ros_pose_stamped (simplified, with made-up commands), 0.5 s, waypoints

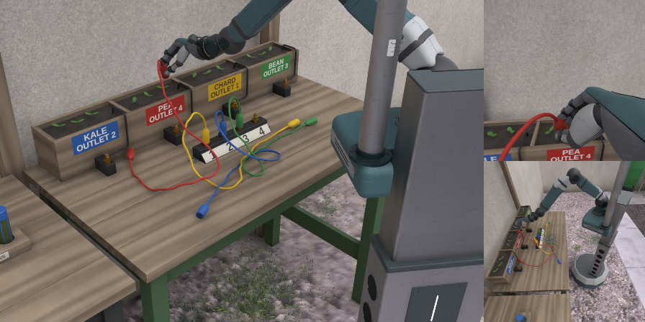R 515 580 1116, 1 70 -71, 96 19 20, 15, tips 9 32 124, 20 61 126, 4 63 125. Base. Camera -1053 593 1783, 84 -13 -53, -14 -99 1
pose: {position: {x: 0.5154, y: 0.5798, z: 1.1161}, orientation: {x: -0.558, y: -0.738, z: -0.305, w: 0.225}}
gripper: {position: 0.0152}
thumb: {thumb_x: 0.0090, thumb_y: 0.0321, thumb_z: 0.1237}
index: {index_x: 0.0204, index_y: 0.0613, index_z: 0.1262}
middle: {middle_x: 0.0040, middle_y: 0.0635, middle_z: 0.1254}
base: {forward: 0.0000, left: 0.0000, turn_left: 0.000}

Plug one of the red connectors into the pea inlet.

pose: {position: {x: 0.5389, y: 0.5744, z: 1.0461}, orientation: {x: -0.613, y: -0.612, z: -0.364, w: 0.342}}
gripper: {position: 0.0002}
thumb: {thumb_x: 0.0167, thumb_y: 0.0640, thumb_z: 0.1108}
index: {index_x: 0.0196, index_y: 0.0404, index_z: 0.1179}
middle: {middle_x: 0.0042, middle_y: 0.0536, middle_z: 0.1212}
